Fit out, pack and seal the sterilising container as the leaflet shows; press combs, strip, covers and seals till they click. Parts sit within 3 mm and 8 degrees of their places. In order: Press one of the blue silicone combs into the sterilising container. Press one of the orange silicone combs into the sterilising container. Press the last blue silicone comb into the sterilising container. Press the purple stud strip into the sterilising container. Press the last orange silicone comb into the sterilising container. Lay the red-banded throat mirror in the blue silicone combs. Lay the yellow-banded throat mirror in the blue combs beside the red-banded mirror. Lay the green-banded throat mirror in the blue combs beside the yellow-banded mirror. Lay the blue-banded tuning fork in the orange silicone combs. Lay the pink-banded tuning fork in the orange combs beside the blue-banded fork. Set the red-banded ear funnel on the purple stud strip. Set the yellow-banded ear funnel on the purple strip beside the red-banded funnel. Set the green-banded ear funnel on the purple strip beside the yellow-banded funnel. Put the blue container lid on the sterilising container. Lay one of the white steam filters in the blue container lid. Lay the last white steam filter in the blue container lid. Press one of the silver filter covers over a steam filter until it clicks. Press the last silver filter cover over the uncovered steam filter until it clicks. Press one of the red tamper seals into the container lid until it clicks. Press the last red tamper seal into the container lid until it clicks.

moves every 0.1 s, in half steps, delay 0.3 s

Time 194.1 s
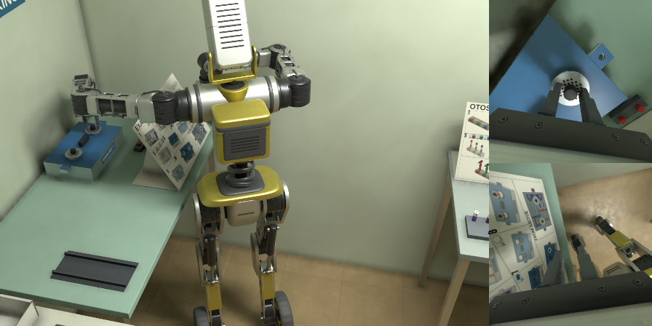C538 R462778686500600500598500480026e529732712 L338805705499600503596500528032e360733637

L581484484498488499500
L600502481498484499500
L605512480499484498500
L606518480499484498500e498494493
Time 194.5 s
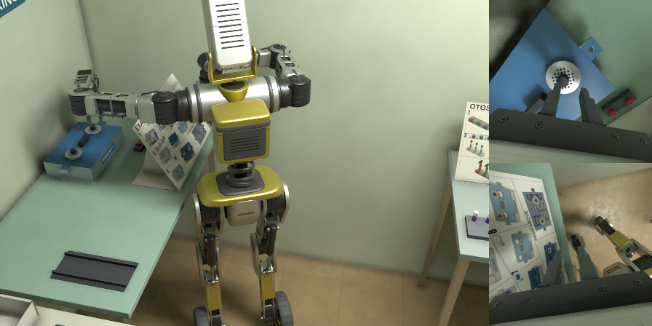C538 R462778686500600500598500480026e529732712 L348800703499600502594500533032e358731632

L605518480499484498500e500496500
L600518481498484499500
L591522483498486499500
L565524488500490500500
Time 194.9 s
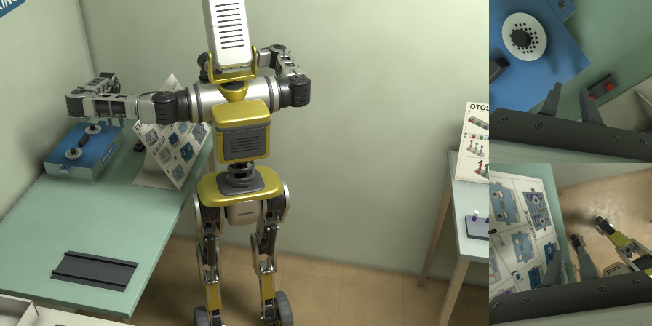C538 R462778686500600500598500480026e529732712 L370802699500600501590500544032e358730630

L539526492501494498500
L518516496
hold
L500500500
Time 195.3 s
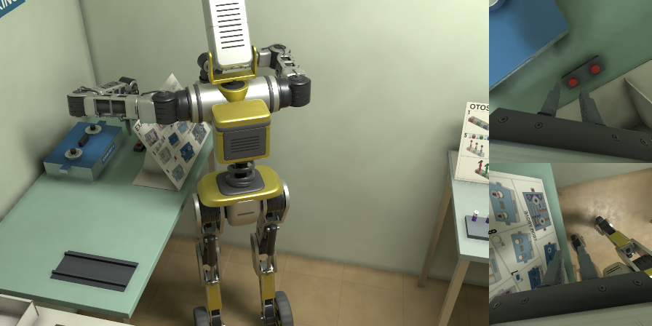C538 R462778686500600500598500480026e529732712 L384807696500600501586500551032e358732632

hold
L500504500
L499518502
L499532502498500501500
L500546500
L500550500
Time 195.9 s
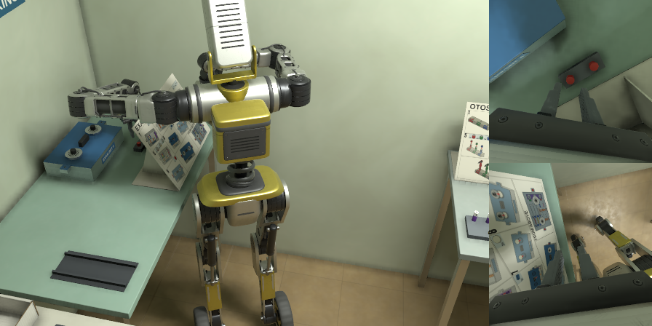C538 R462778686500600500598500480026e529732712 L385808696500600501586499551032e358733632

L500542500
L500528500
L500514500
hold
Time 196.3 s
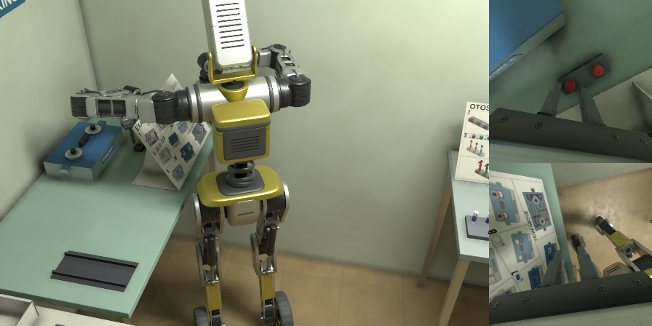C538 R462778686500600500598500480026e529732712 L385818696500600500586501551032e359736635

L500500500
L500500500500500500468
hold
hold
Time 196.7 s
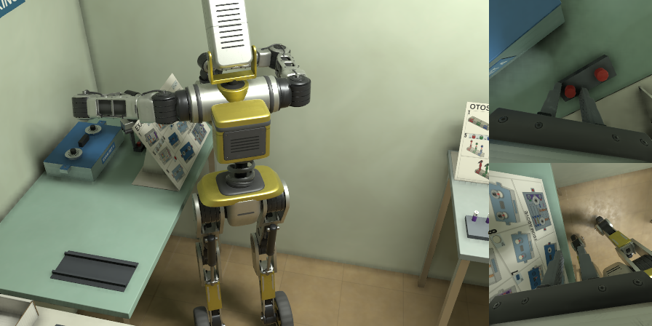C538 R462778686500600500598500480026e529732712 L385820696500600500586501551032e360736636

hold
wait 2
L500480500
L497458497
L485434488
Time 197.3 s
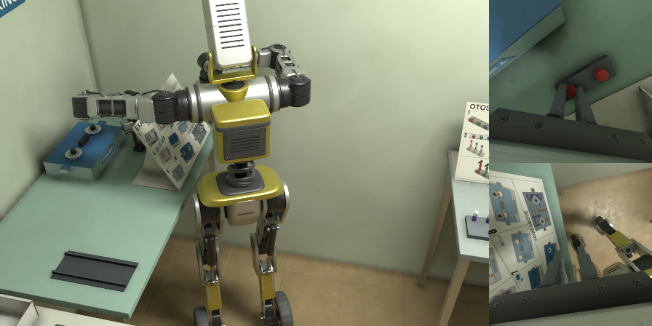C538 R462778686500600500598500480026e529732712 L385821696500600500586501551016e360736636

L468426473
L447434457
L430452442
L418472433
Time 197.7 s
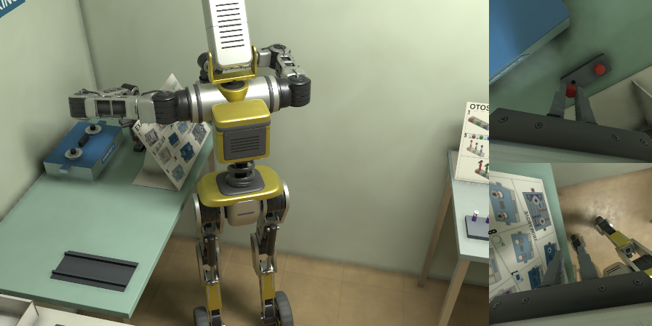C538 R462778686500600500598500480026e529732712 L382808694499600500586500551016e358732629

L415484430500498500500
L413492428
L412494427
L412496427
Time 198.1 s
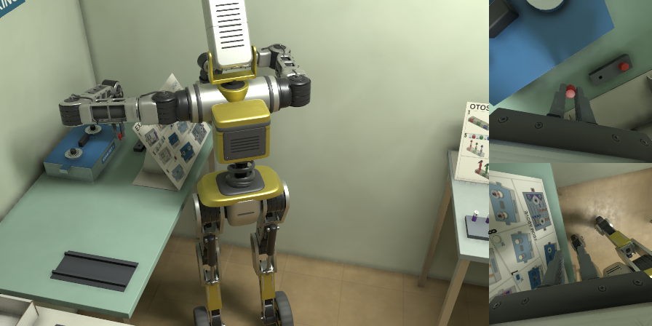C538 R462778686500600500598500480026e529732712 L366801680500600500586500551016e356729611

L412496427
L413494428
Re501500498 L413494430500500500500e514502456
L414496432
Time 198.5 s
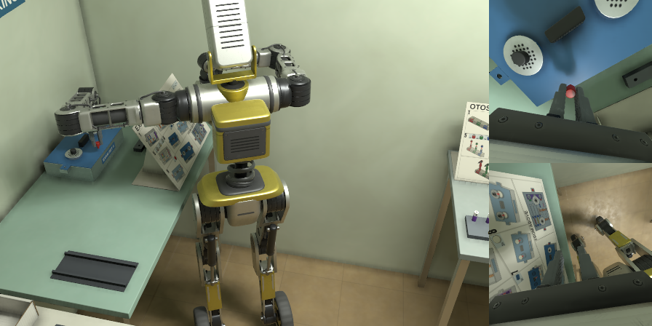C538 R462778686500600500598500480026e529732712 L347800665500600500586500552016e359727596

L422500436
L441508449
L463514470
L479512484
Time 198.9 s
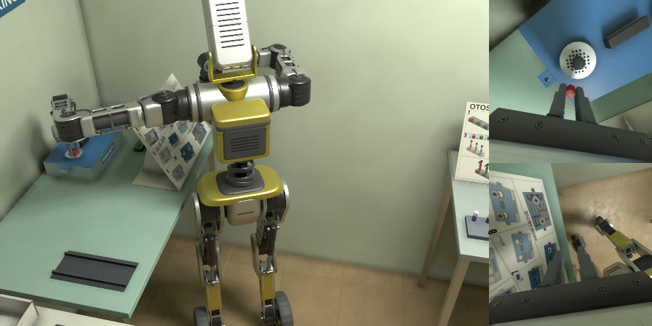C538 R462778686500600500598500480026e529732712 L329799650500600500586500552016e361727588

L491506494
hold
hold
hold
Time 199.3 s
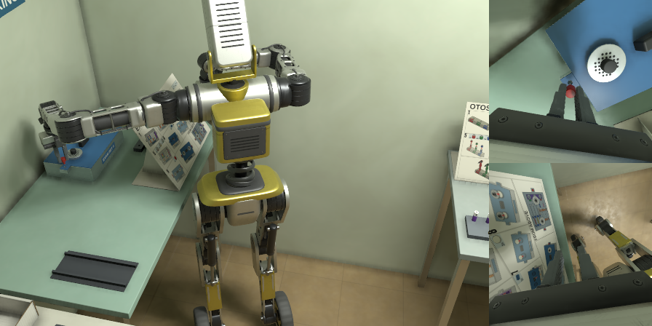C538 R462778686500600500598500480026e529732712 L324801646500600500586500552016e361727587

hold
L501516502499500498500
L501532502
L501534502
L500524500
L500520500
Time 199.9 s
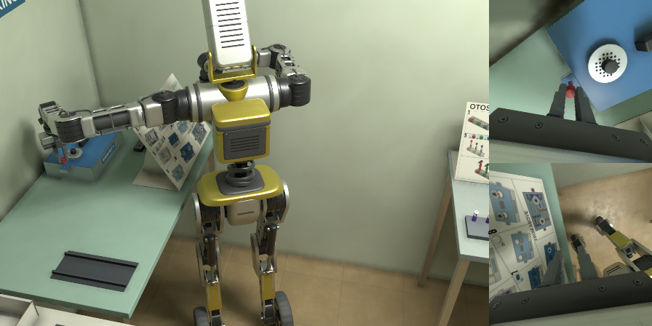C538 R462778686500600500598500480026e529732712 L324803646501600500586499552016e361727589

L500524500
L500530500
L500536500
L500542500
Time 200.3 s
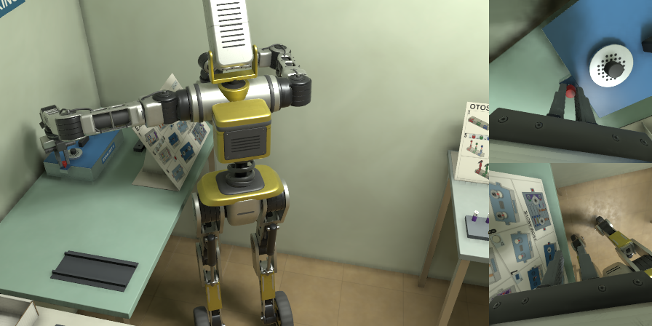C538 R462778686500600500598500480026e529732712 L324806646500600500585500552016e361726590

L500546500
hold
hold
hold
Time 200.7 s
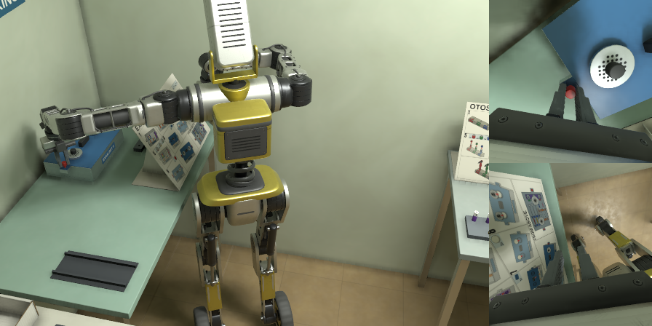C538 R462778686500600500598500480026e529732712 L324809646500600500585500552017e360727591

L502526501
L502528501
L502532501
L501536502
L502538501
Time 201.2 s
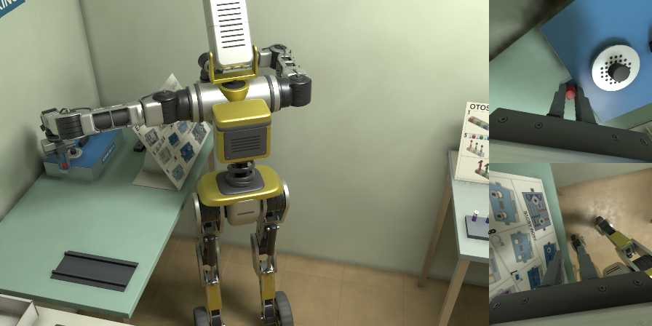C538 R462778686500600500598500480026e529732712 L324809646500600500585500552017e360727591

hold
L502540501
hold
hold
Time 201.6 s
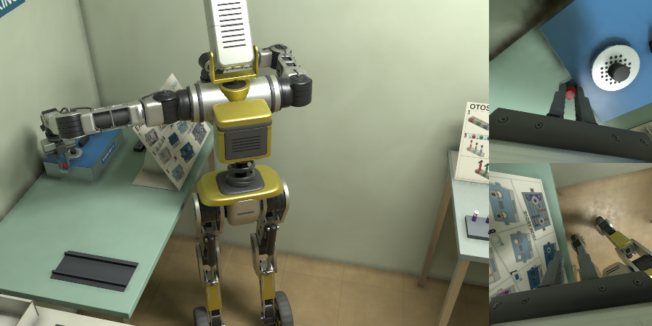C538 R463778686499600500598501480026e529732712 L324809646500600500585500552017e360727591

L500520500
L500504500
L500500500500500500500
L500500500500500500510
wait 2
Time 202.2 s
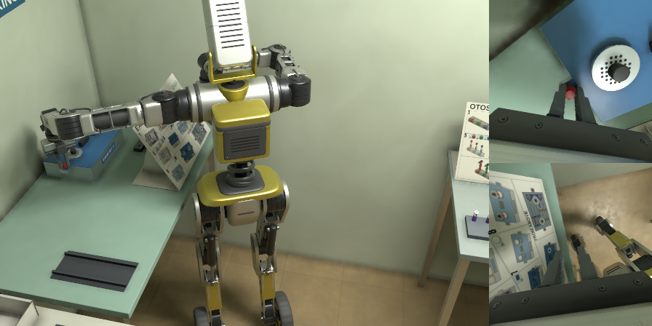C538 R462778686500600500598500480026e529732712 L324809646500600500586500552016e360727590

hold
L499498502
L499482502
L500468500502500501474
L502474499
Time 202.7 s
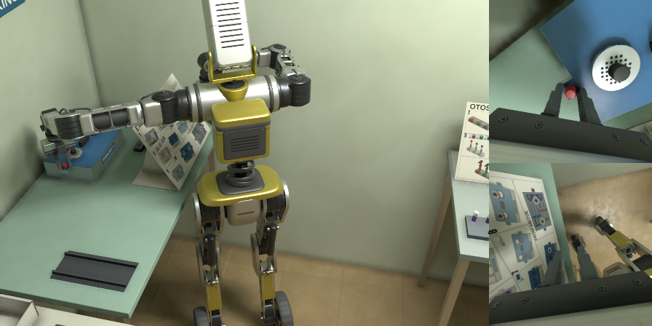C538 R462778686500600500598500480026e529732712 L324809646501600500586500552027e360726590

hold
hold
L499502502
L499504502
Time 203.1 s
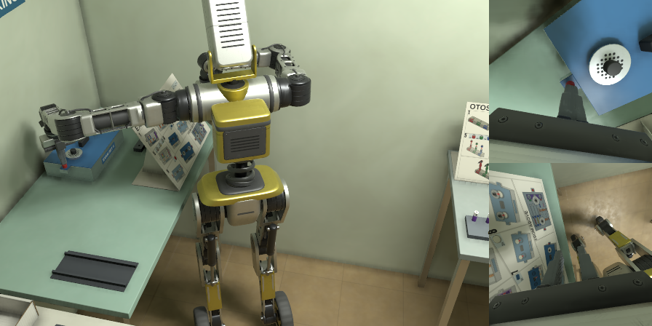C538 R462778686500600500598500480026e529732712 L324804646500600500586499552000e361726588

L500506500
hold
hold
hold
L500506500
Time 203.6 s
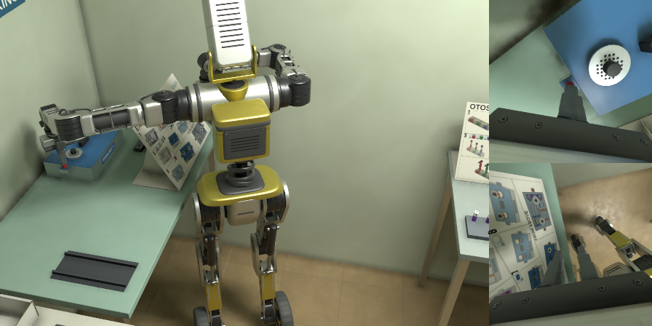C538 R462778686500600500598500480026e529732712 L324805646500600500586500552000e361726589

L500512500
L500514500
L500516500e497506503
L500522500e497508503
L500526500
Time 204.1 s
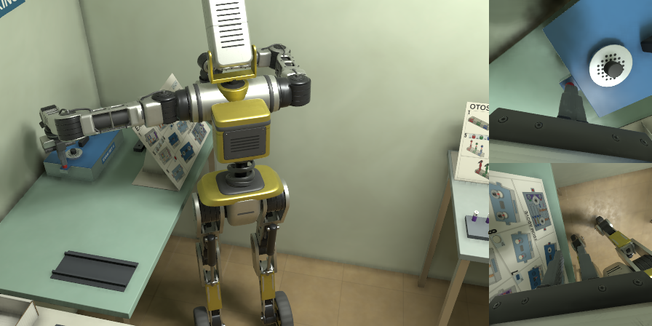C538 R462778686500600500598500480026e529732712 L324805646500600501585500552000e361726589

hold
hold
L500514500
L500504500500500500500
